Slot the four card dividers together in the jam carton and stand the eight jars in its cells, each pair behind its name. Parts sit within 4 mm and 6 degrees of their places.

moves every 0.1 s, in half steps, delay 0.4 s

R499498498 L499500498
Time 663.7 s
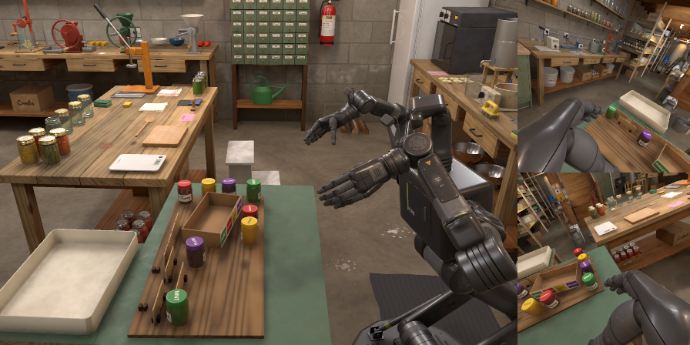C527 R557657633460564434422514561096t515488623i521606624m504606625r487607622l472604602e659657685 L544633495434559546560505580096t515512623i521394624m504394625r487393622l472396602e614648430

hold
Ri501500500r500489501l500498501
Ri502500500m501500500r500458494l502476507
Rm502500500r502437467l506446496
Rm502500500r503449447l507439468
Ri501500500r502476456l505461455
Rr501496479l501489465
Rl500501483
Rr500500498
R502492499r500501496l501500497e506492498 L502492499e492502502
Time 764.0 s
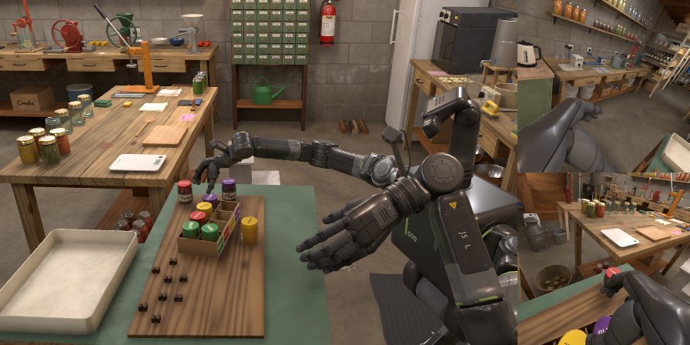C527 R448683596459588477447497585068t515505624i523588626m506588625r490541566l479539559e557658605 L519610405428559536548505588096t515512623i521394624m504394625r487393622l472396602e585640359

R482510573493532518500
R474518566492530517500
R469524544495522513500
R471526519497512508500
R482516504499506503500
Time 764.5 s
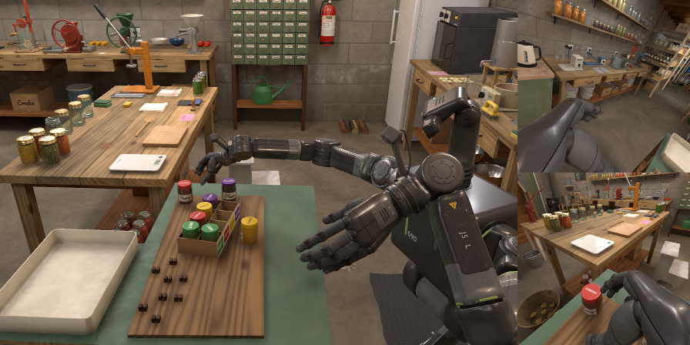C527 R445684616439578486474497596068t515505624i523588626m506588625r490540566l479539559e559658606 L519609405428559536548505588096t515512623i521394624m504394625r487393622l472396602e585640359

hold
hold
hold
hold
hold
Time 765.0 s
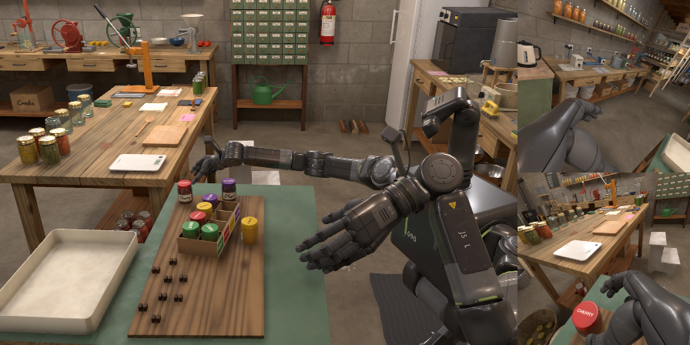C527 R437690627430571493490500600068t515505624i523588626m506588625r490540566l479539559e552667600 L518610405428559536548505588096t515512623i521394624m504394625r487393622l472396602e585640359

R491508500
R479520498501500502500
R472528495
R472526495t500503500i500498500m500497500
R474520496t500508500i500492500m500492500
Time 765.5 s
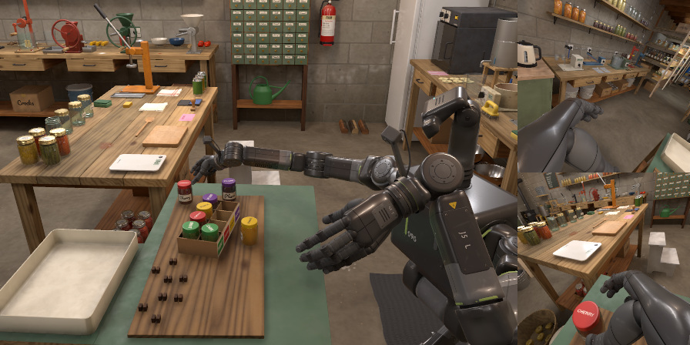C527 R437690627430571493491500600068t515505624i523588626m506588625r490540566l479539559e552667600 L519609405428559536548505588096t515512623i521394624m504394625r487393622l472396602e585640359

R479516496t500512500i500489500m500488500
R488510497t500511500i500489500m500489500
R499504498t500506500i500498500m500497500r500500499
Rt501516498i500496499m500494498r500500497l500500498
R502500499t501527494i499491498m500489496l501500497
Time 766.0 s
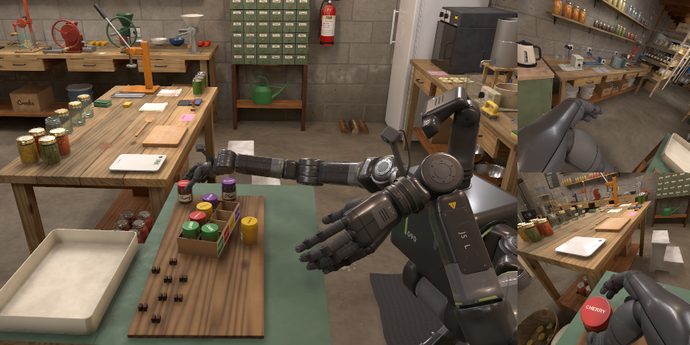C527 R430697627430571493491500600058t515510624i523583626m506583625r490540566l479539559e545671593 L518610405428559536548505588096t515512623i521394624m504394625r487393622l472396602e585640359

Rt501528494i499489498m500488496r500500497
Rt501530493i499485498m500485496r500500497l501501497
R503494501r500500497
R503478501r500500497l500500498
R504456498500498500500r500500497l500500498e502480510
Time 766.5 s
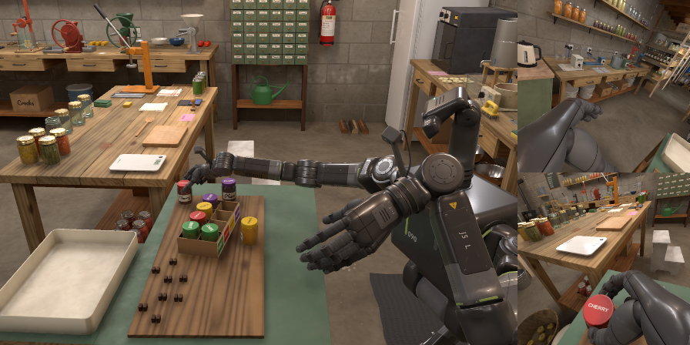C527 R429698626429571493491500600049t516515624i524579625m506579625r490540563l479539557e543672591 L519610405428559536548505588096t515512623i521394624m504394625r487393622l472396602e585640359

R506426493501496502500
R511410486501496502500r500501497l500501498
R518406472500494500500
R525414458500492500500
R533428442500492500500t504529493r499501499l500501499
R542448427500490500500
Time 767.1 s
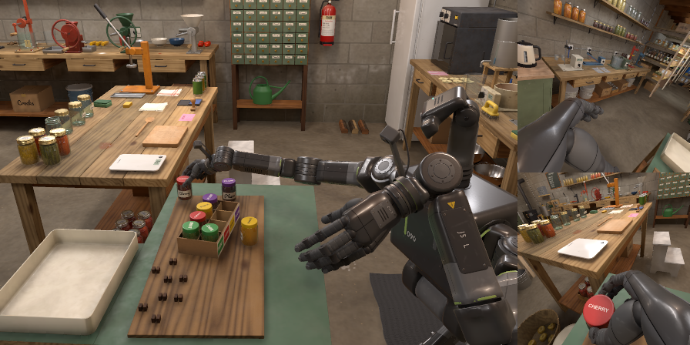C527 R429691626430571493490500599048t514515624i524578625m506579625r491540559l479540553e543668592 L518609405428559536548505588096t515512623i521394624m504394625r487393622l472396602e585640359

R548466415500490500500e539480533
R552480409500490500500r500502499
R553488407500488500500
R552492405498488501500
R550492406498488501500
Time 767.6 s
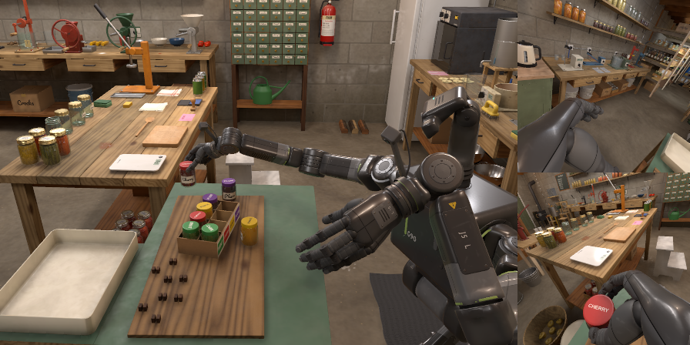C527 R437671612430571488482499598048t515515624i524578625m506579625r490541557l478541552e551662600 L518610405428559536548505588096t515512623i521394624m504394625r487393622l472396602e585640359

R550494406500490500500
R553494407500490500500
R550494406497490499500
R548496411497492499500e494506496
R543502420498492501500
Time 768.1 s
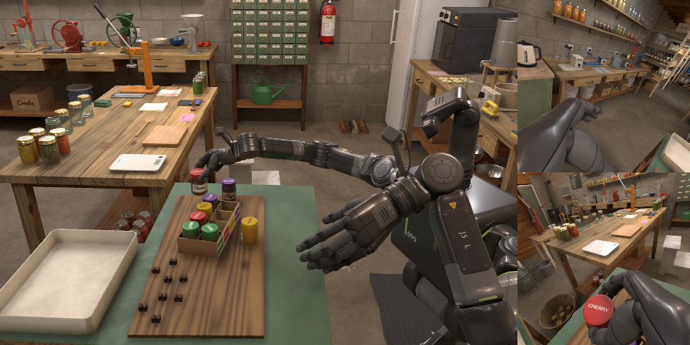C527 R448669589431571482474499596048t515515624i524578625m506579625r490543556l478542551e557658605 L519609405428559536548505588096t515512623i521394624m504394625r487393622l472396602e585640359

R531514442
R519522463500496500500
R510516483
R506502493
hold
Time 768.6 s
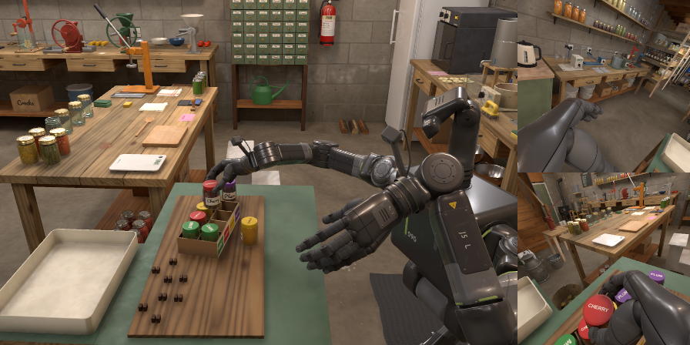C527 R462670565433570476466499594048t515515624i524578625m506579625r490543556l478542551e557660604 L519609405428559536548505588096t515512623i521394624m504394625r487393622l472396602e585640359

hold
R501504497
R503516497498500501500
R503530497
R503538497
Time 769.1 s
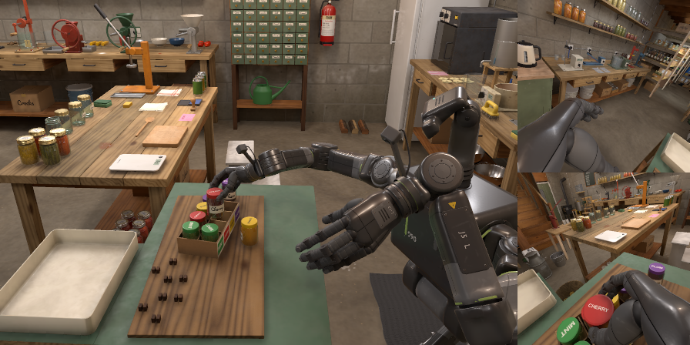C527 R463673561434571475465500594048t515515624i524578625m506579625r490543556l478542551e557661604 L519609405428559536548505588096t515512623i521394624m504394625r487393622l472396602e585640359

R504542498
R502542499
R502542499
R504546498
R504542498
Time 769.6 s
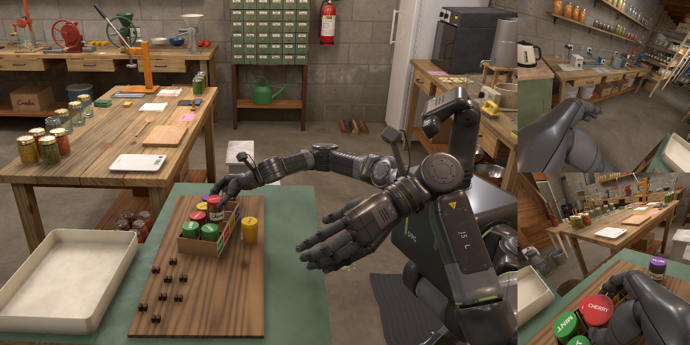C527 R463681561434570475465500594048t515515624i524578625m506579625r490543556l478542551e558661605 L519609405428559536548505588096t515512623i521394624m504394625r487393622l472396602e585640359

R504536498
R501526497t504530493m499485497
R502520499t503523495i498489498m499489498
R502508499t501508499i499496499m500496499
R504502498t499500500i500501500m501501500
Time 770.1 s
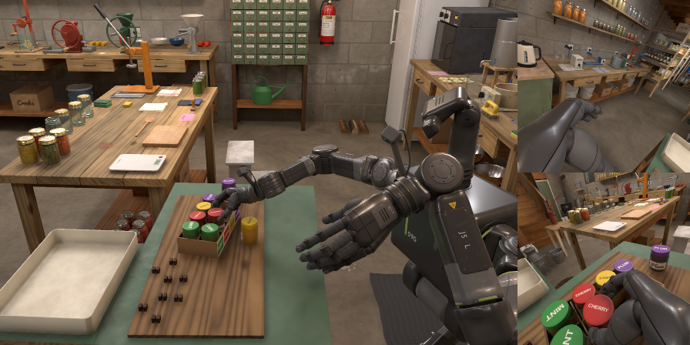C527 R463693561434570475465500594048t515515624i524578625m506579625r490543556l478542551e559664605 L519609405428559536548505588096t515512623i521394624m504394625r487393622l472396602e585640359

Rt499499500i501501500
Rt500499500i501502500m500502500
Rt500498500i500502500m500502500
Rt500494500i500505500m500506500r500499501l500499501
Rr500499502l500499504
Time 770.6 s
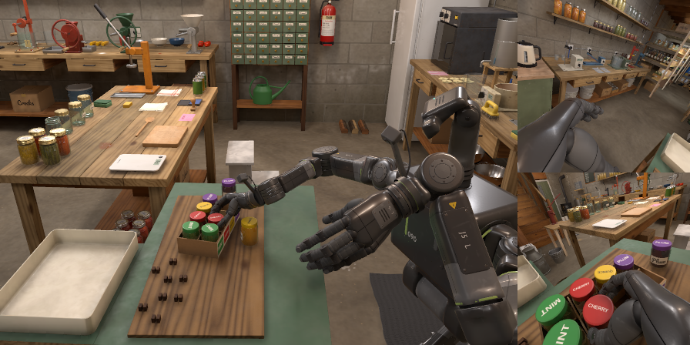C527 R463697561433570475465500594052t515513625i524580625m506580625r490543556l478542551e560666605 L519609405428559536548505588096t515512623i521394624m504394625r487393622l472396602e585640359

Rt500497500m500503500r500498506l500499503
R502488499t500497500i500504500m500503500r500499504l501498504
R502470499r500497504l501498503
R504450500501496502500r500498503l501499503
R512434501502486499500r500499503
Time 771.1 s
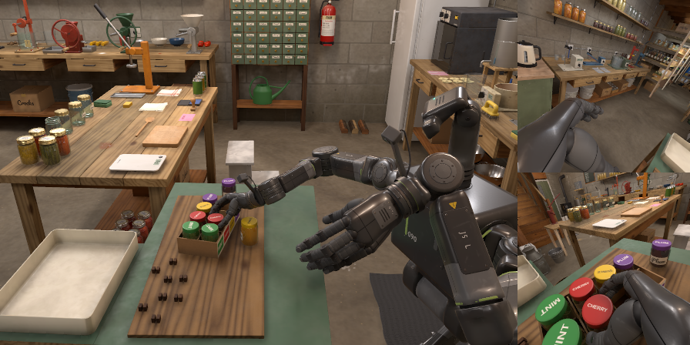C527 R463697561434570475465500594063t515508625i524585625m507586625r490542558l478540554e560666605 L519609405428559536548505588096t515512623i521394624m504394625r487393622l472396602e585640359

R523438507502474499500l500500502
R538458512502468499500e560342532
R549480511504466498500r500501501e566326517
R551492512503466497500r500501501
R551500511502464495500r500501501
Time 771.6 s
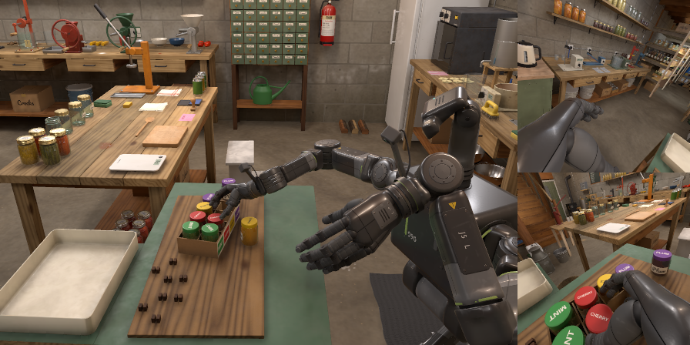C527 R465687561435571471459500591068t515505625i524588625m507588625r490539564l479539558e561660607 L519610405428559536548505588096t515512623i521394624m504394625r487393622l472396602e585640359

R549500511501464497500
R549500511501464497500r500500501
R549500511503464497500
R550504509503464497500
R554512504503466497500
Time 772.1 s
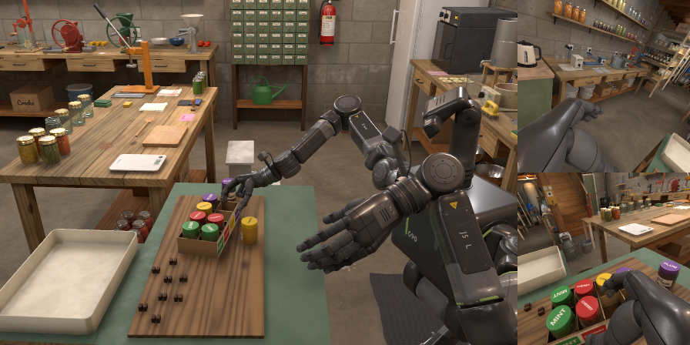C527 R477684564449573454433499574068t515505625i524588625m507588625r490540565l478539559e576622610 L519609405428559536548505588096t515512623i521394624m504394625r487393622l472396602e585640359

R544520496503470497500
R526526484502478499500
R508524483500486500500
R501512488
hold
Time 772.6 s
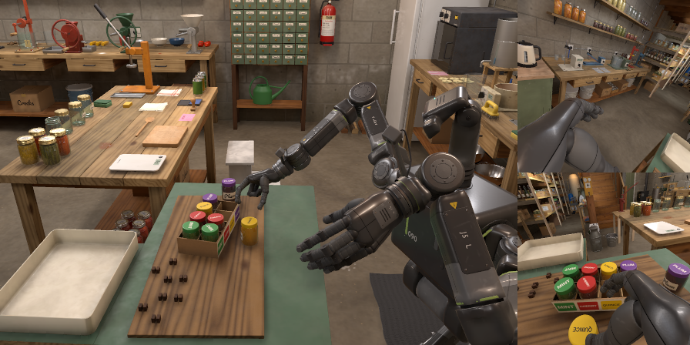C527 R492687566468575442412499547068t515505625i524588625m507588625r490540566l478539559e590610607 L519609405428559536548505588096t515512623i521394624m504394625r487393622l472396602e585640359

hold
hold
hold
R499498498
R497500499
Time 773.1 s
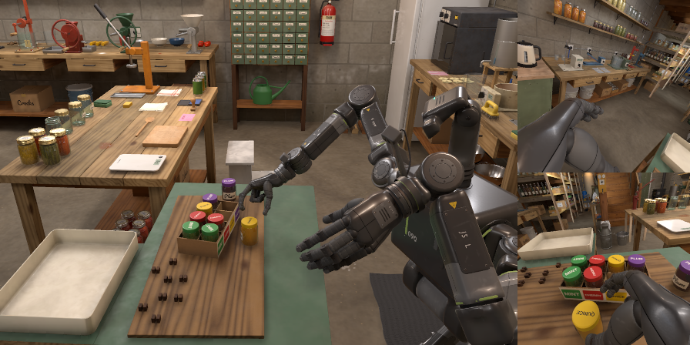C527 R494690564472575440409500542068t515505625i524588625m507588625r490540566l478539559e590613608 L519609405428559536548505588096t515512623i521394624m504394625r487393622l472396602e585640359

hold
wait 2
R497508488502500499500
R492518477501500497500
R490526472
R489526474t500502500i500497500m500497500
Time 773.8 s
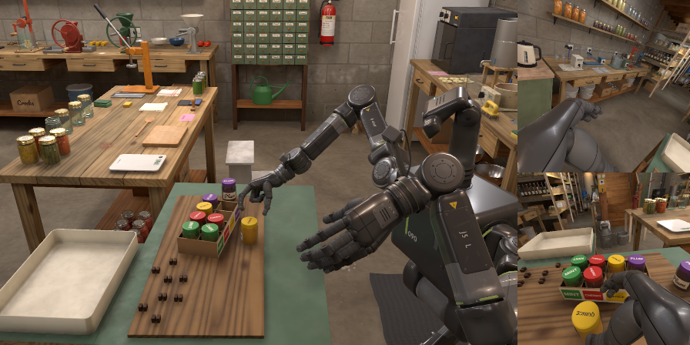C527 R493690564472575440409500542068t515505625i524588625m507588625r490540566l478539559e590613608 L519609405428559536548505588096t515512623i521394624m504394625r487393622l472396602e585640359

R491524475t500507500i500491500m500492500
R493518479t500511500i500488500m500488500
R496510486t500511500i500490500m500489500
R498504496t500504500i499499500m500495500
R501502497t500505499i499498499m500499499
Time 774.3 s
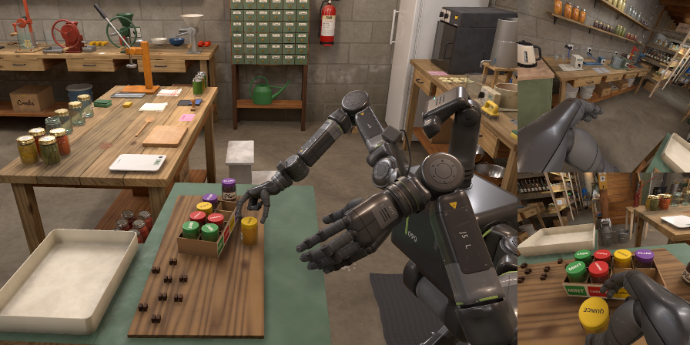C527 R491697558473576440409501542062t515507625i524585625m507585625r490540566l478539559e584620610 L519609405428559536548505588096t515512623i521394624m504394625r487393622l472396602e585640359

Rt501517498i499493499m499494498r500500498l500501498
Rt501527495i499487498m499489497r500500497l501501497
Rt501528494i499486498m499487497
R500496500t501530494i499484498m500486497r500500497l501501498
R500478500500502500500r500500497l500500498
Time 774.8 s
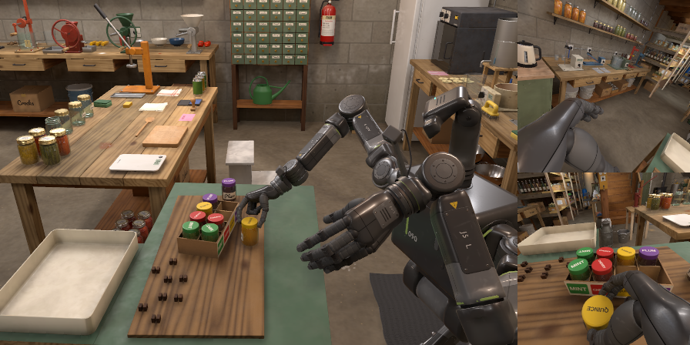C527 R490698557473576440409500542051t516512624i524579625m507579625r490540566l478539559e582623611 L519609405428559536548505588096t515512623i521394624m504394625r487393622l472396602e585640359

R498454501500506500500t501529493l500500498
R496428502500518500500t503530493r500500497l500500498e513438479
R493416505500530500500e513434475
R489422509501538502500i498485497m499485496r500501497l500501498e508446474
R481434517501538502500e499462478
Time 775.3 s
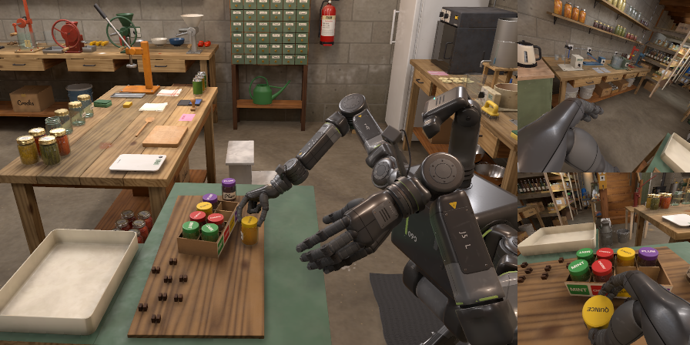C527 R490696557473576441410501543048t514514624i524577626m507577625r490540561l479540555e583621611 L519609405428559536548505588096t515512623i521394624m504394625r487393622l472396602e585640359

R472446525500538500500
R464454531500540500500t505529494r499501498l500501499
R459468536500540500500
R455474537500540500500
R451480541500538500500r500502499e453510492
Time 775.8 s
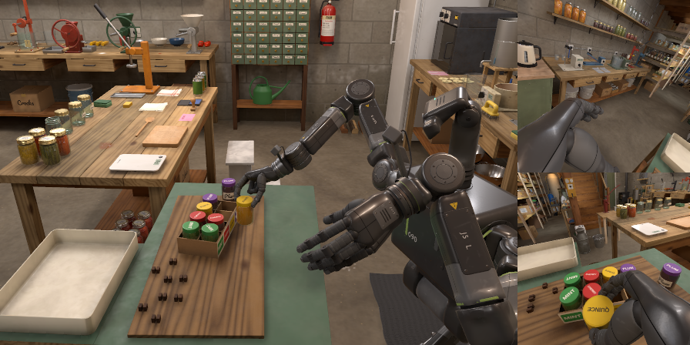C527 R486678560456576451426500567048t514514624i524577626m506578625r491541558l478541552e585608605 L519609405428559536548505588096t515512623i521394624m504394625r487393622l472396602e585640359

R449486542500536500500e450510491
R455498537501528502500e454516494
R470508526501518502500
R486508513501510502500
R497500503
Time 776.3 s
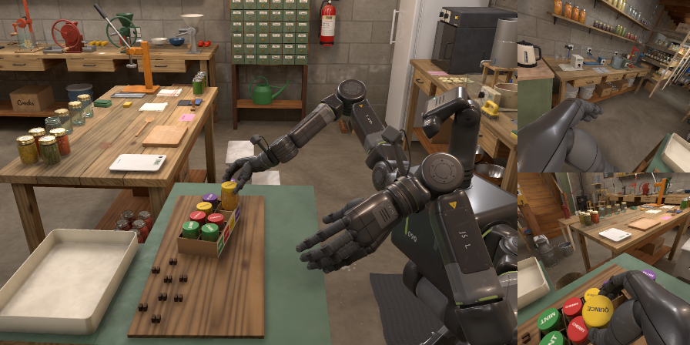C527 R473671571443576470454501589048t515514625i524577626m506577625r490542556l478542551e576607603 L519609405428559536548505588096t515512623i521394624m504394625r487393622l472396602e585640359

hold
hold
hold
hold
R504506498
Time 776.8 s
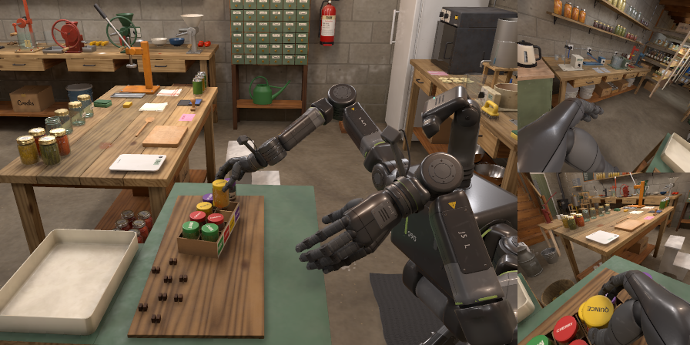C527 R467673577439576477465500594048t515514625i524577626m506577625r490543556l478542551e569611602 L519609405428559536548505588096t515512623i521394624m504394625r487393622l472396602e585640359

R503516497498500501500
R503530497
R504538498e494542516
R504542498e494558520
R501540497
R502542499
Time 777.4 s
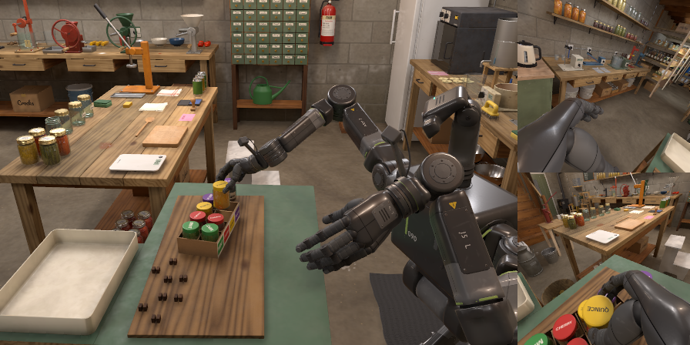C527 R467675577439575477465501594048t515514625i524577626m506577625r490543556l478542551e568612603 L519609405428559536548505588096t515512623i521394624m504394625r487393622l472396602e585640359

R504546498e495554513
R504544498e501566517
R501538497
R501528497
R501520497t502523496i499488498m500489497
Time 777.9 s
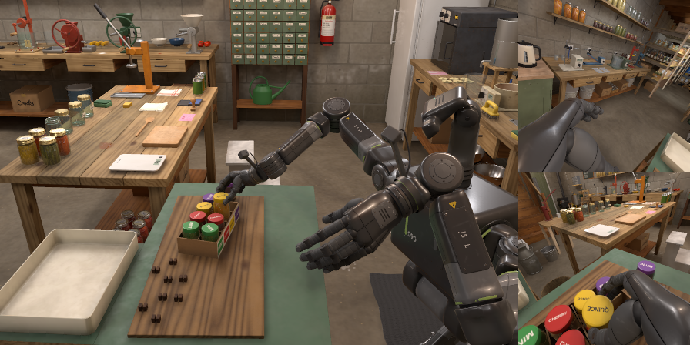C527 R467687577439575476465501594048t515514625i524577626m506577625r490543556l478542551e566624607 L519609405428559536548505588096t515512623i521394624m504394625r487393622l472396602e585640359

R501508497t500508499i500496499m500496499
R502502499t500499500i500501500m500501500
R504500498t500499500i500501500m500501500
Rt500499500i500502500m500502500
Rt500498500i500502500m500502500
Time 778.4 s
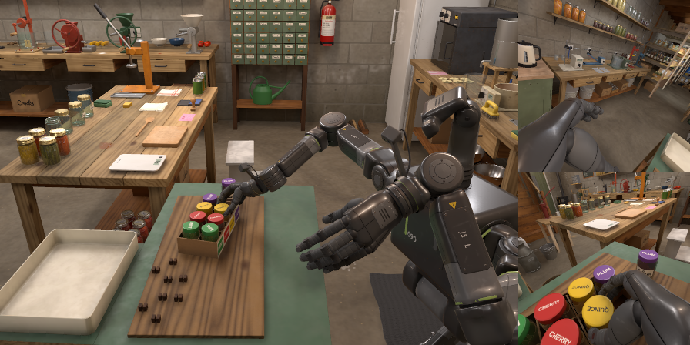C527 R468697577439575476465501594048t515514625i524577626m506577625r490543556l478542551e565638609 L519609405428559536548505588096t515512623i521394624m504394625r487393622l472396602e585640359

Rt500495500i500505500m500506500r500499501l500499501
Rt500495500i500506500r500499502l500498504
Rt500497500i500504500r500498506l500499503
Rt500500499r500499504l501498503
Rt500501500r500497504l501499504
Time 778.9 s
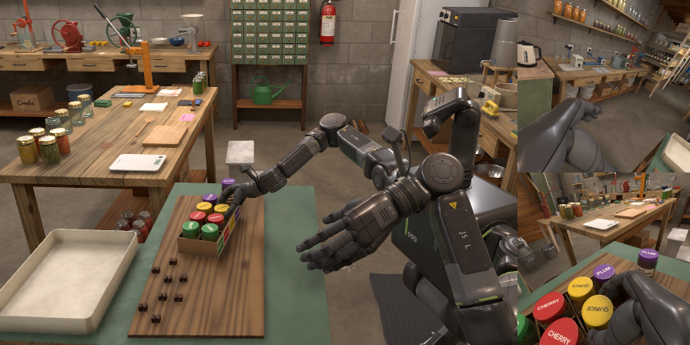C527 R468697577438575476465501594054t515511625i524580626m506580625r490543556l478542551e565638609 L519609405428559536548505588096t515512623i521394624m504394625r487393622l472396602e585640359

Rr500498503l501499504
Rr500499503l500501503
Rl500500502
Rr500500502
R503486497t500497500i500503500m500503500r500501502
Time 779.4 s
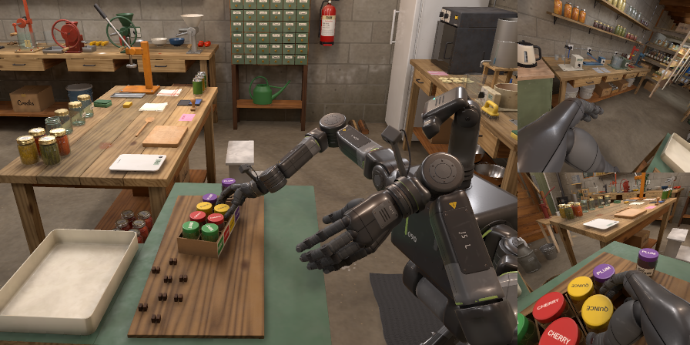C527 R468697577439575476465501594063t515508624i524585626m506585625r490540561l478539556e565638609 L519609405428559536548505588096t515512623i521394624m504394625r487393622l472396602e585640359

R503468497
R503448503t500498500
R507434512500504500500
R514436531501510502500
R522462560501516502500
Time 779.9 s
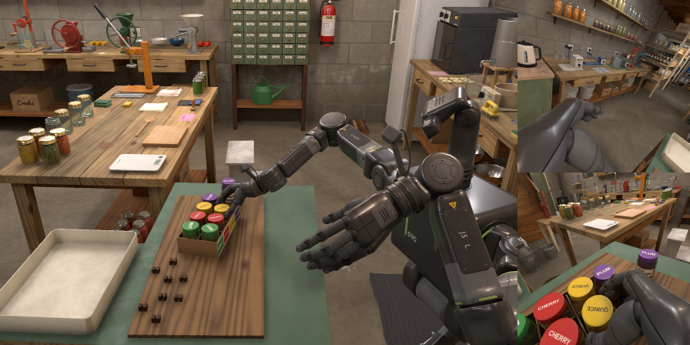C527 R468696576439575476465501594065t515507625i524587626m506587625r490540566l478539559e566637609 L519609405428559536548505588096t515512623i521394624m504394625r487393622l472396602e585640359

R530484583500520504500
R534496592500522504500e542468501
R535500594500524504500e539482505
R533500590501524502500e536496508
R534500588501524502500e534500507
